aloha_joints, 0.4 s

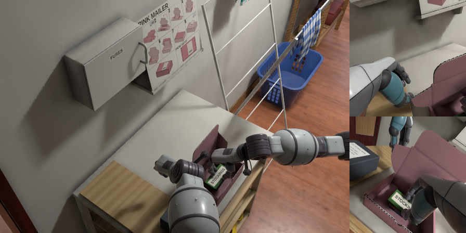R joints 35 20 -46 110 7 -80 42, 612 17 839, 2 2 -100, 99 16 2, 28, tips 21 34 153, 29 83 154, 6 82 154. L joints 74 53 -81 103 43 -47 69, 731 181 921, 2 -29 -96, -100 -2 -2, 29, tips 21 -33 153, 29 -83 155, 6 -83 155. Torso joints 543. Base. Camera 249 826 2094, 41 -55 -73, -80 -60 0
[1.293, 0.926, -1.406, 1.792, 0.756, -0.819, 1.209, 0.25, 0.021, -0.033, 0.153, 0.029, -0.083, 0.155, 0.006, -0.083, 0.155, 0.616, 0.357, -0.804, 1.917, 0.116, -1.393, 0.728, 0.24, 0.021, 0.034, 0.153, 0.029, 0.083, 0.154, 0.006, 0.082, 0.154, 0.543, 0.000, 0.000, 0.000]

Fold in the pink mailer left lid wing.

[1.301, 0.924, -1.403, 1.786, 0.764, -0.820, 1.201, 0.25, 0.021, -0.033, 0.153, 0.029, -0.083, 0.154, 0.006, -0.083, 0.155, 0.620, 0.355, -0.808, 1.899, 0.125, -1.400, 0.720, 0.11, 0.022, 0.039, 0.152, 0.029, 0.081, 0.154, 0.006, 0.082, 0.154, 0.542, 0.000, 0.000, 0.000]
